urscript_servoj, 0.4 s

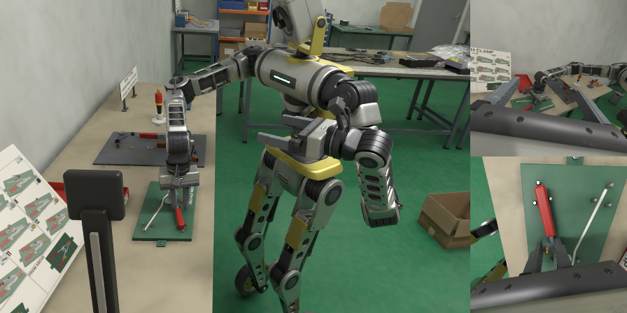R joints 73 10 -92 76 -105 81 -6, 460 -1 24, 0 0 -100, 96 -28 0, 24. L joints 3 33 40 129 -63 84 -30, 332 241 346, 41 -91 -7, -91 -41 2, 110. Torso joints 463. Base. Camera 802 756 648, -51 -72 -48, -83 55 6
servoj([1.2766, 0.1768, -1.6092, 1.3247, -1.8288, 1.4183, -0.1098]) # right
rq_move(199) # right
servoj([0.0602, 0.5797, 0.6933, 2.2588, -1.0944, 1.4650, -0.5311]) # left
rq_move(0) # left
set_torso([0.463])
set_base([0.000, 0.000, 0.0000])

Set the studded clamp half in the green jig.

servoj([1.2757, 0.1763, -1.6108, 1.3235, -1.8293, 1.4163, -0.1186]) # right
rq_move(173) # right
set_base([0.000, 0.000, -0.0001])
